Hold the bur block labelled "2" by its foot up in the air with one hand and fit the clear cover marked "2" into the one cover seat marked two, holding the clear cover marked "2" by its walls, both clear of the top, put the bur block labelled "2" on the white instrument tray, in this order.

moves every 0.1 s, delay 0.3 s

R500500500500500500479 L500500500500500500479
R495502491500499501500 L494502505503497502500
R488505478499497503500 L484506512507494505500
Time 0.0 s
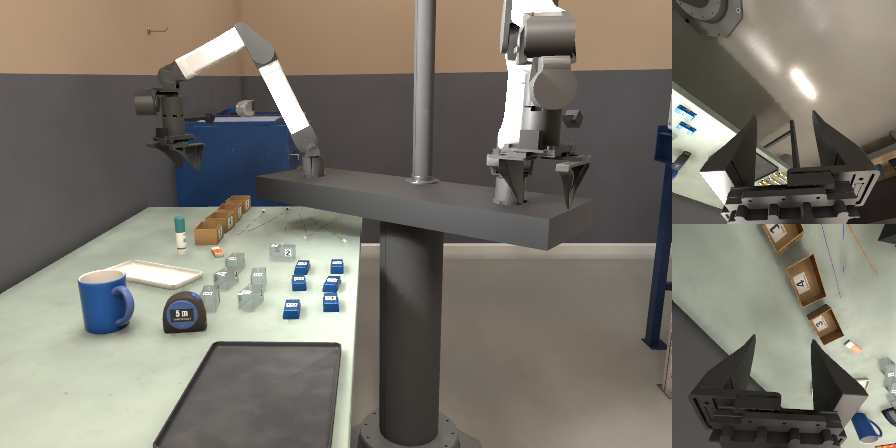C513 R394555667498600501574502433075 L583546484502600498575497434075

R481509461498496505500 L472509520511489508500
R478511446497494506500 L461510526515485509500
R480512436496493507500 L456508530518482510500
R484512434496492507500 L457506530519482509500
R488512433495493506500 L459504530520481507500
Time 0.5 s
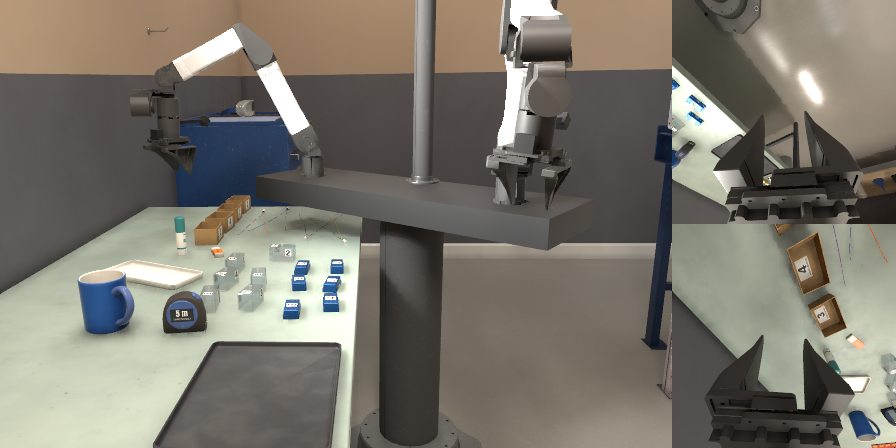C513 R391557657494600499577504436054 L576547489494600506581509443054

R492512433495493506500 L462505531521482504500
R497513432495493505500 L464505532522482503500
R502513432494493505500 L465505531523482502500
R506513433494493504500 L467505530524482500500
R509512433494493504500 L468506527525483499500
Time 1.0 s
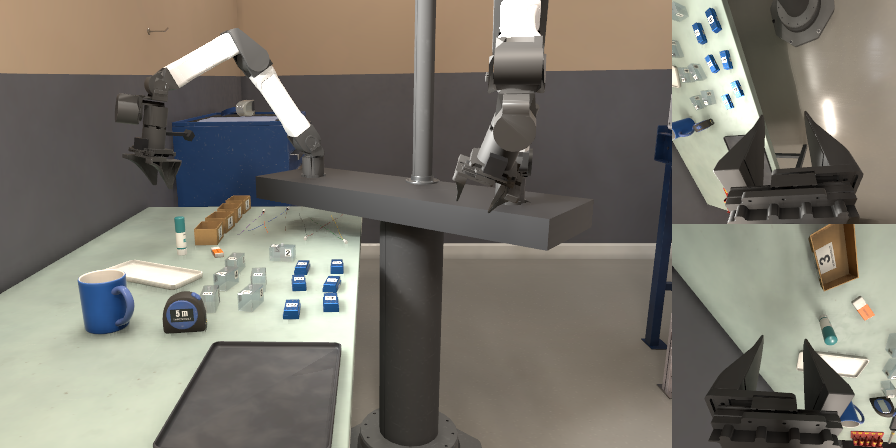C513 R386562626484598491584509447054 L556550503475592531592532476054

R512512433494493503500 L469507525525483498500
R517512434493493503500 L470507524524483497500
R523512435493493503500 L471507523524484496500
R528513436493493502500 L471508520523484496500
R531513439493493501500 L474509517522486495500
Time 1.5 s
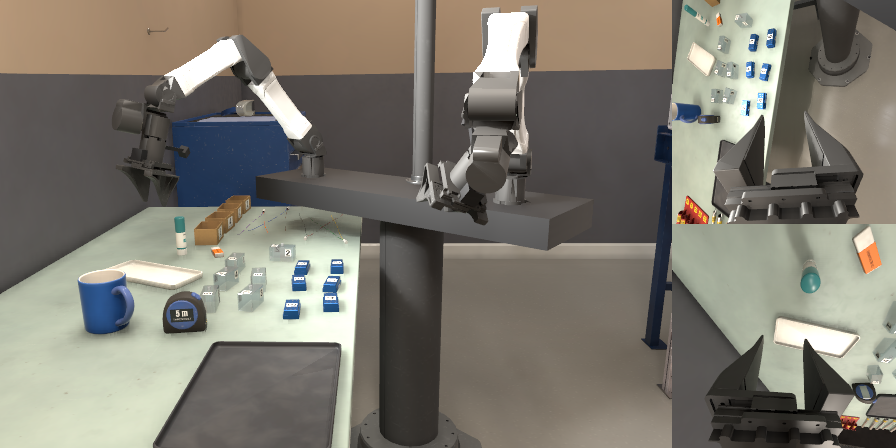C513 R390567595480596480590510457054 L540551514462576552592535517054

R532513441493493501500 L477509515521487495500
R535512443493493501500 L482508512518490495500
R537512444493493500500 L487507510514492496500
R540513446493493500500 L491505507509495497500
R542514447493493500500
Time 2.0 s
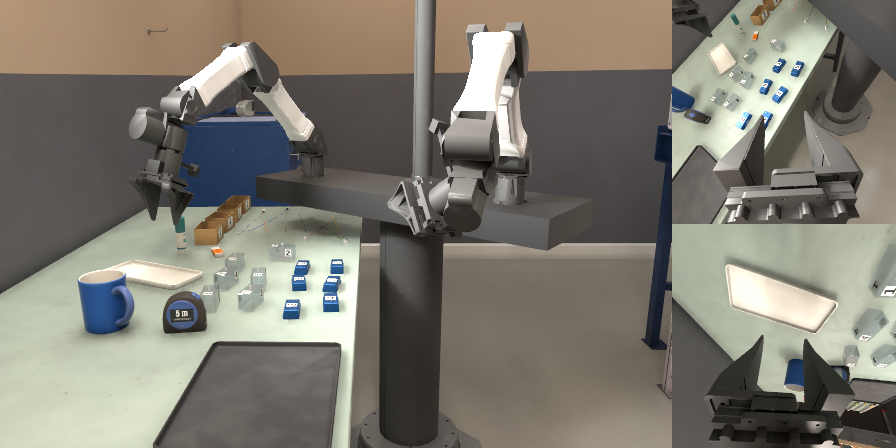C513 R405572567479592468594509467054 L528554521451558565586517548054

R546513450493493499500
R548512453493493498500
R551511455493493498500
R554510457494493498500
R558510461494493498500
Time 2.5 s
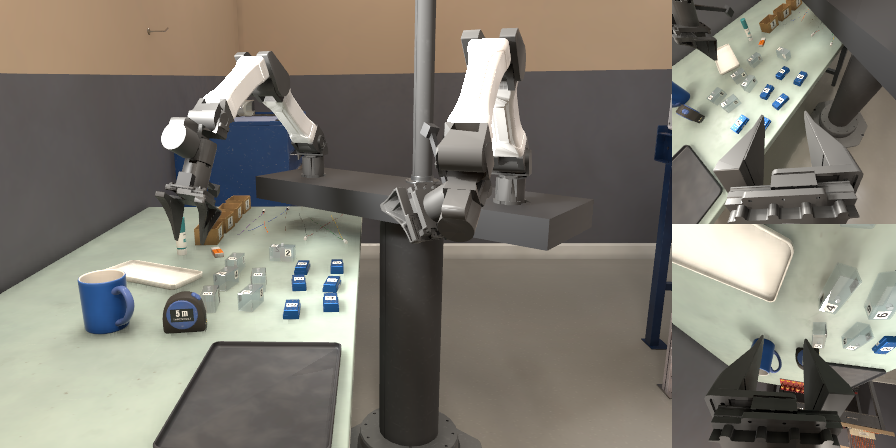C513 R425576543484588456597506478054 L525554523450554567583511554054

R561511463494493497500
R562513467494493497500
R561514470494493497500
R559518475494494497500
R553521479495494497500
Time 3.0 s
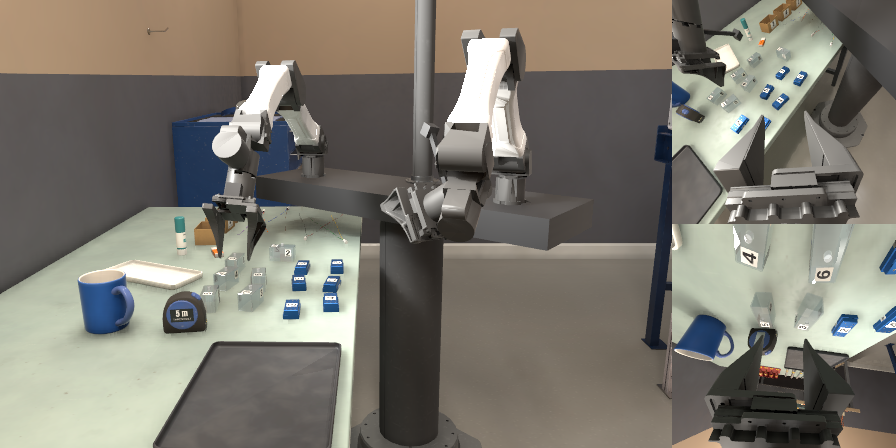C513 R452580525492584446599502489054 L525554523450554567583511554054

R539527487497496497500
R523532496499498498500
R513528500
R506518502501499499500
hold
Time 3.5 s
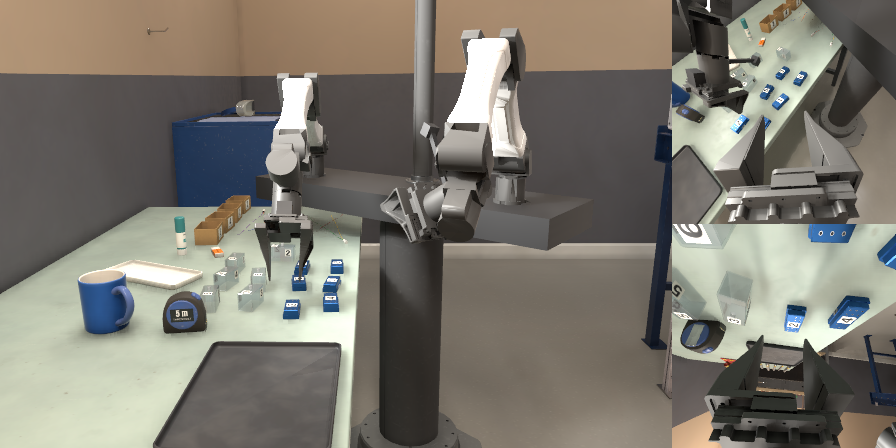C513 R475588517500580439600498498054 L525554523450554567583511554054

hold
hold
R507517500501499498500
R511523498500498497500
R510525497
R509522497500499497500
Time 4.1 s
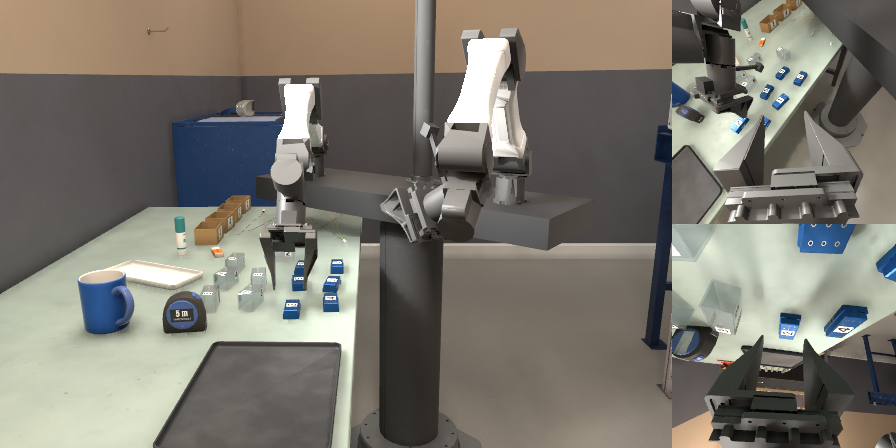C513 R477591516501579439600497499054 L525554523450554567583511554054

R508515496
R507510495498499498500
R506509497
hold
hold
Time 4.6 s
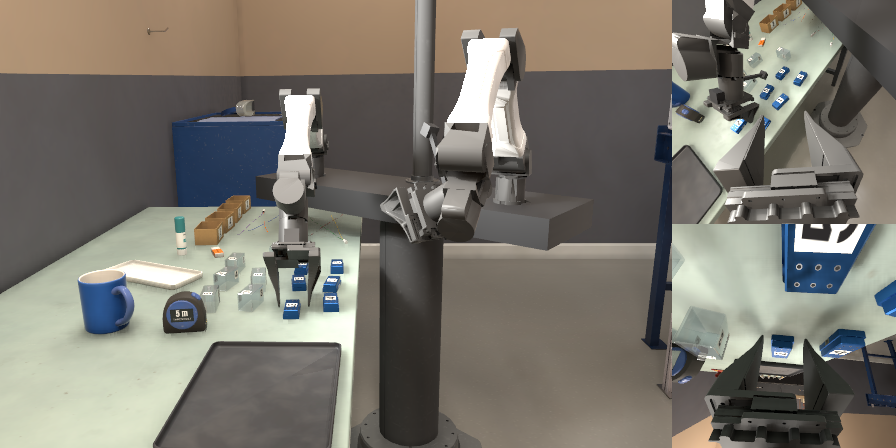C513 R479600516504580440600495500054 L525554523450554567583511554054

R506510501
R506510501501499498460
R506509501501499498460
R505509501501500499460
R504509501501500499490
R504509501501500499490
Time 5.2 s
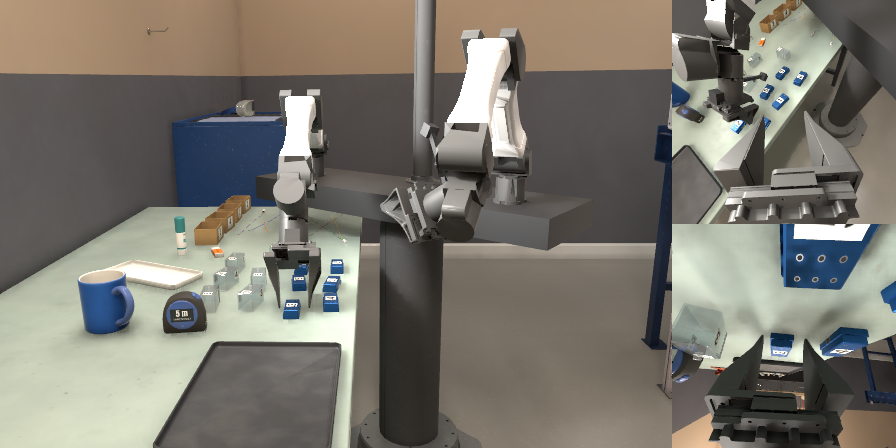C513 R480600515505578438600494501045 L525554523450554567583511554054

R504509502501500499490
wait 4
R505489499500500499500 L499503502502499501500
R508467496498499498500 L500502502501499501500
R514446497494494498500
R520430497487490498500
R528427499480484497500
R536433503475480496500
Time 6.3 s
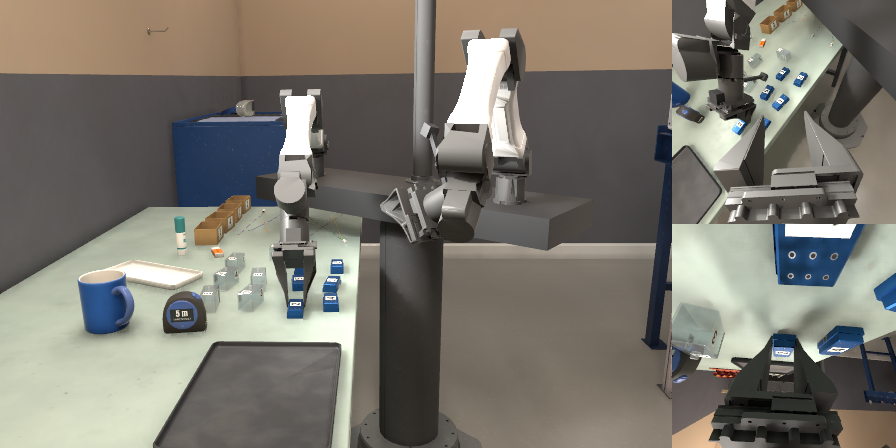C513 R480599515506579439600494501029 L525554523449554567583511555054

R539445515474478497500
R539454528475478498500
R538458540476477498500
R537459544477478499500
R537459532479482500500
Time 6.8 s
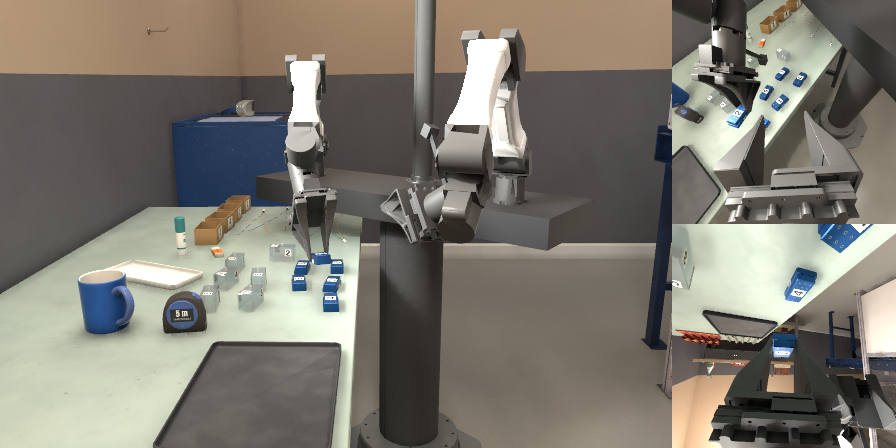C513 R493575521527561426596492528029 L525554523449554567583510554054

R539461515481485500500
R532474496489491500500
R522489486496497500500
R512493485
hold
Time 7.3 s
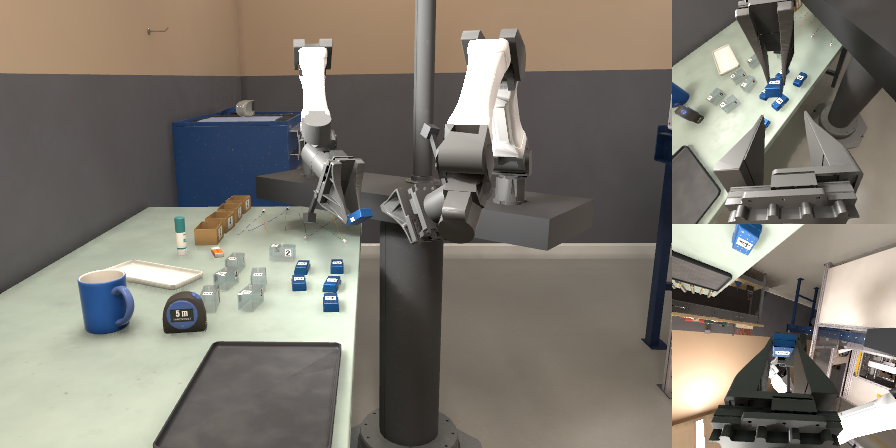C513 R511561538552537423582502557029 L525554523449554567583510554054

hold
hold
hold
L493503507500500501500
L488506513500501502500
L486508517
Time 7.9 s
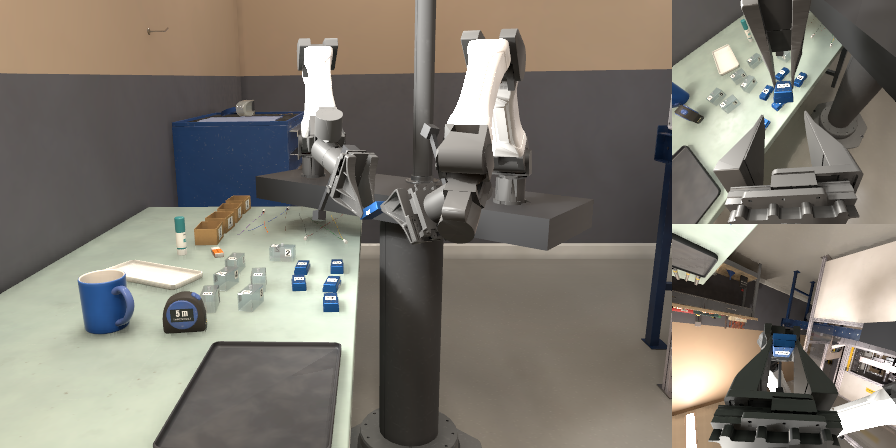C513 R516559535554536424581504559029 L525554523449554567583510554054

L486508517500501502500
L488506517501501502500
L489504515
L491502513500501502500
L493501510
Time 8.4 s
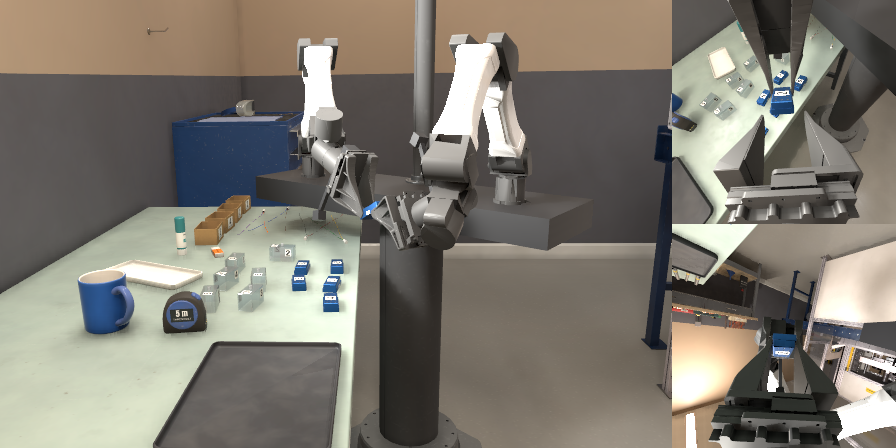C513 R516559535554536424581504559029 L521558529450553569584511553054

L495498506
hold
hold
hold
hold
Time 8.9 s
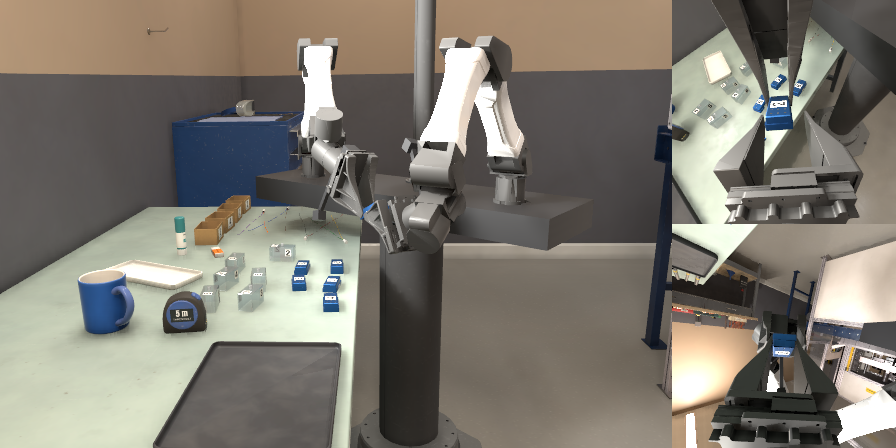C513 R516559535554536424581504559029 L518561534451551570585511552054

L495494499500499503500
L494493499500498504500
L494493499
hold
hold
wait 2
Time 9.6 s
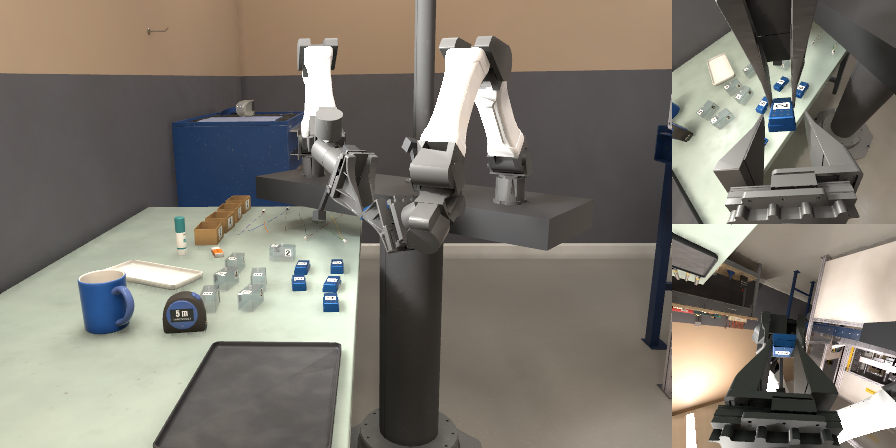C513 R516559535554536424581504559029 L517560534449550570584512553054

L497495499499500502460
L497495499499500502460
L497495500499500502460
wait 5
R501498495499501500522
hold
hold
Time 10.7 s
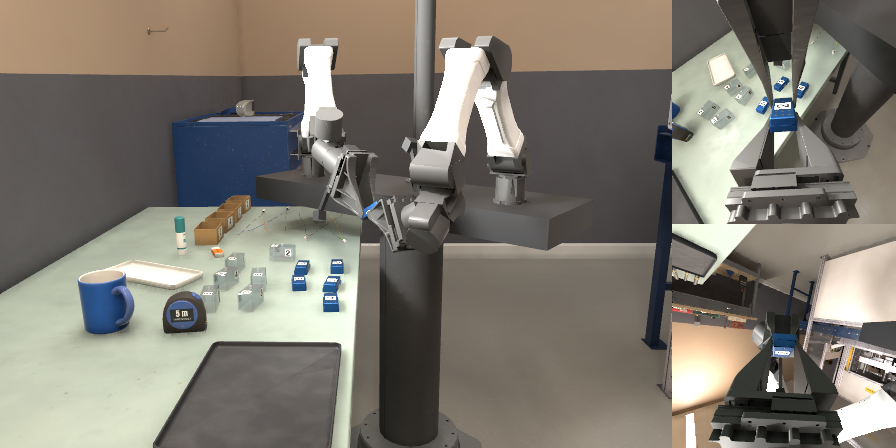C513 R516559536554536424581503559029 L517560534449550570584512553029

R502500496
hold
hold
hold
R495492507500500500503 L496494500
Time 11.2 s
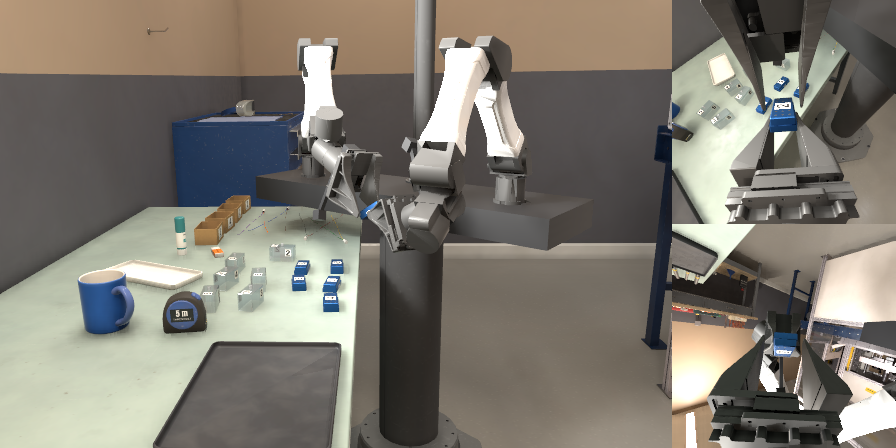C513 R516559535554535423581504559051 L517560534449550570584512553029

R486484517500500501500 L494493501498499502500
R472486528503499507500 L486495504497497500500
R456493531505499514500 L477498509496494498500
R446502528506498519500 L467502515496491497500
R443511527508496522500 L461507518497489497500
R446517530511494522500 L461513519499488499500
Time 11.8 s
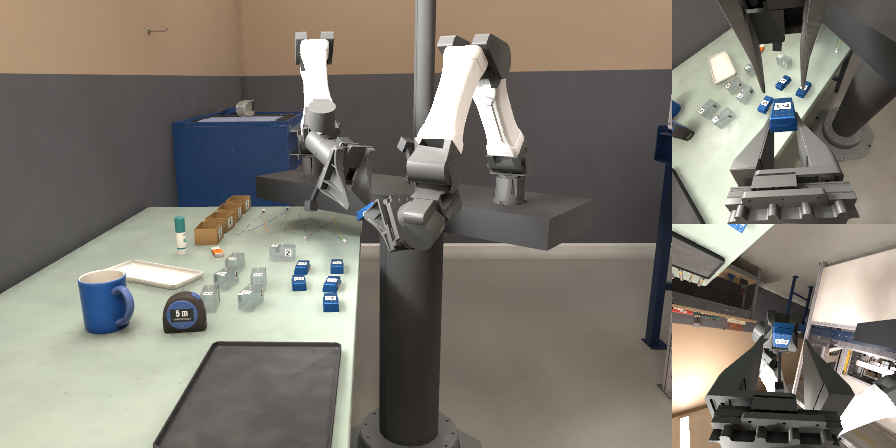C513 R508556542552541425580507559054 L514561535448552568583512555029

R448518536513491521500 L466517518501489500500
R451514538513489519500 L475514518503492500500
R454512539512487516500 L483511515503494501500
R458518544514485513500 L492509511
R462524550516484510500
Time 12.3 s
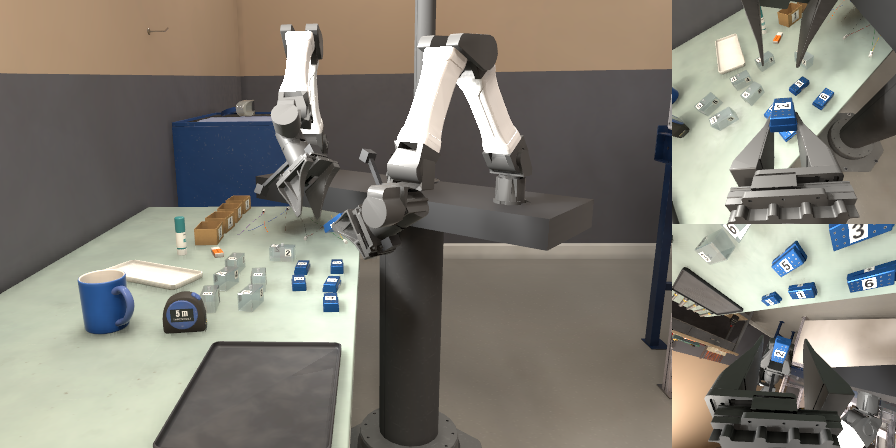C513 R482566558540570441568521571054 L497570543440557556572509569029

R469527556517481506500 L501504504502500499500
R476528559517480503500
R483528558516481499500
R490528552513484497500
R496529535508489497500
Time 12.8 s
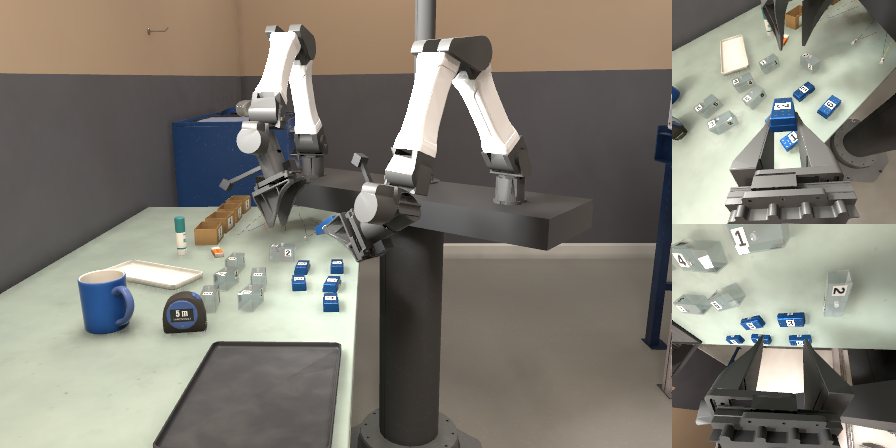C513 R464577582538588473541510591054 L494571545437556554569509572029

R499527519
R499519508502498500500
hold
hold
R499505504
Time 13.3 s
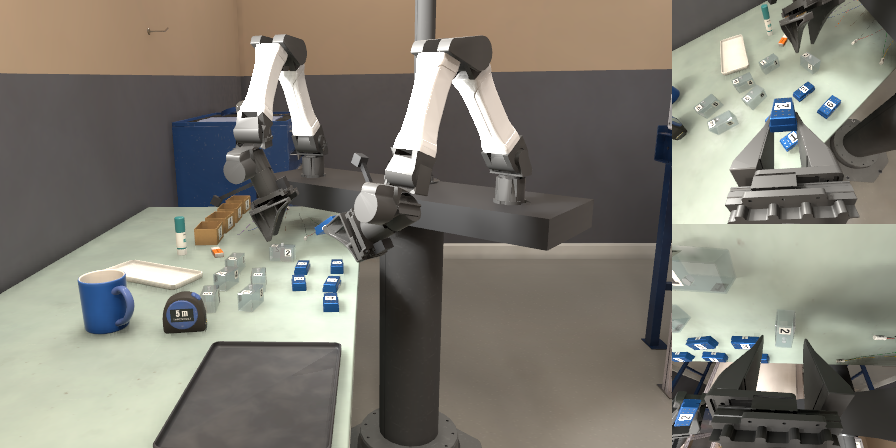C513 R460589598543590492522498597054 L494571545437556554569509572029

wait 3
R504512503501499499500
R510520503501499498500
R512523502501499498500
R512521501
R510516500501499499500
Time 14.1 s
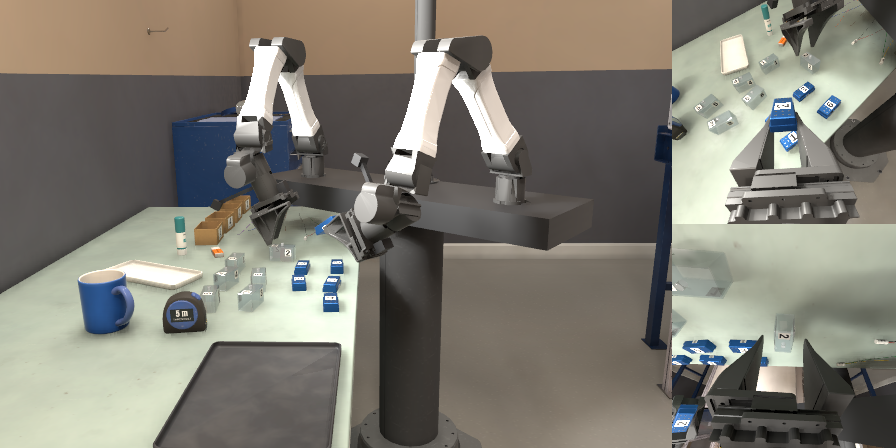C513 R461591598544590492522498598054 L494571545437556554569509572029

R508512502501499498500
hold
R505505502
hold
hold
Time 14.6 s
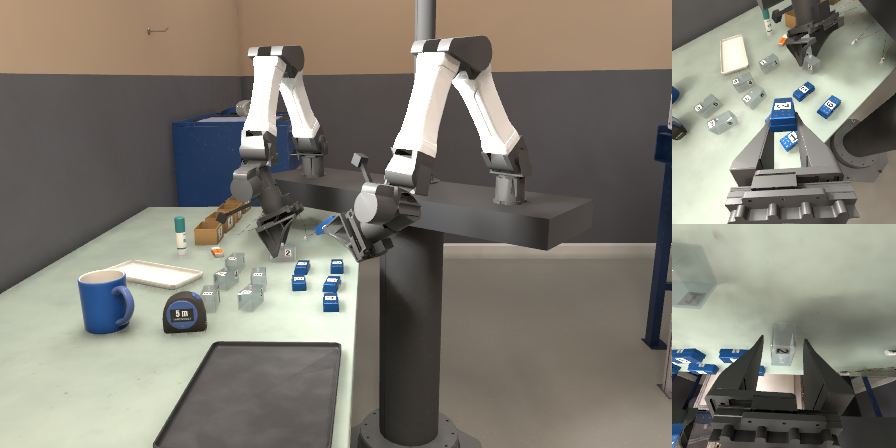C513 R464598598545589494520497598054 L494571545437556554569509572029

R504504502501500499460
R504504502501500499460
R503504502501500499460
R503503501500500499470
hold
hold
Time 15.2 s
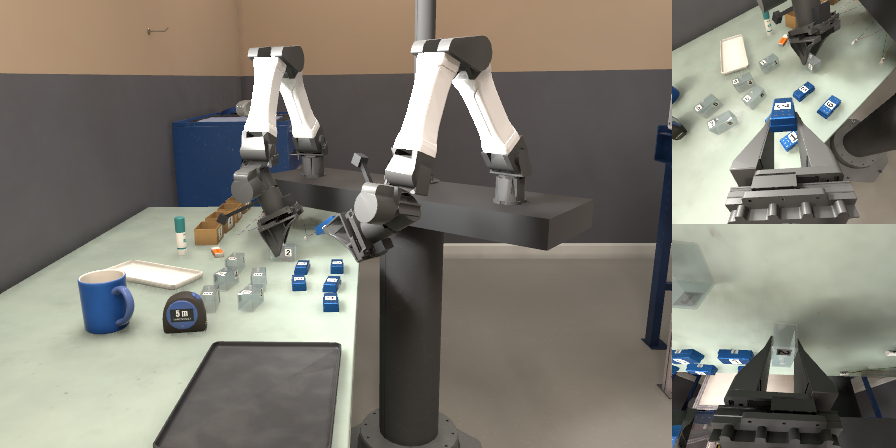C513 R464598598545589494520496598029 L494571545437556554569509572029

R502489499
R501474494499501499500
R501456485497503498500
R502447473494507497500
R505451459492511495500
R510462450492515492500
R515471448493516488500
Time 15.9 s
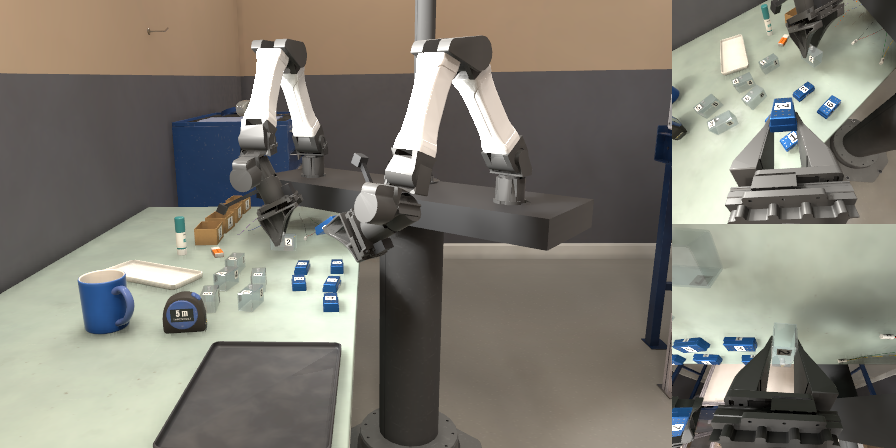C513 R465591597546588494521495598029 L494571545437556554569509572029

R518475448494516486500
R520477448495515484500
R522475450496513483500
R524471453497511482500
R526470455497509482500
